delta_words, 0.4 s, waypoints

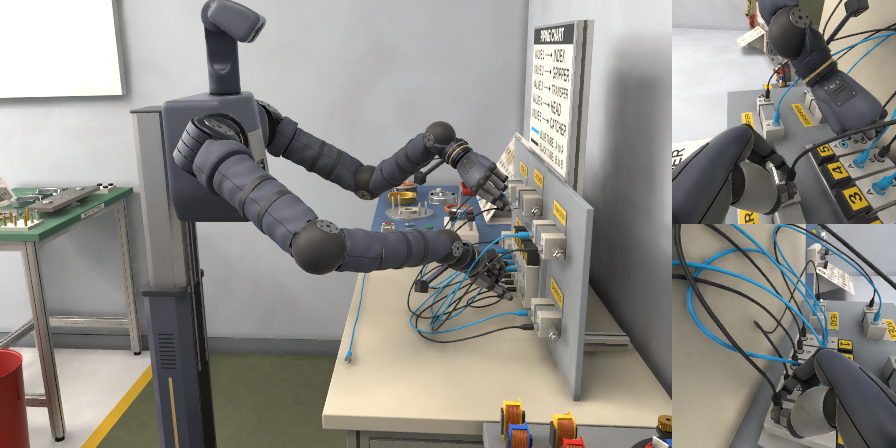R 355 529 1355, 75 65 -9, 12 0 99, 0, tips 14 36 125, 16 58 126, 6 44 65, -10 43 59, -21 41 53. L 359 344 1409, 75 65 -9, 12 0 99, 0, tips 14 -37 124, 16 -59 126, 7 -44 65, -10 -42 58, -21 -41 53. Base. Camera 604, -1 26 97, 100 3 0

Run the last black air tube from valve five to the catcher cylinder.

R right 1 cw 1 tipleft 1 close 1t502508498i502492497m500500500r500500500l500500500 L right 4 down 2 cw 1 tipleft 4 open 1t502492498i501507498m500500500r500500500l500500500 B500500500
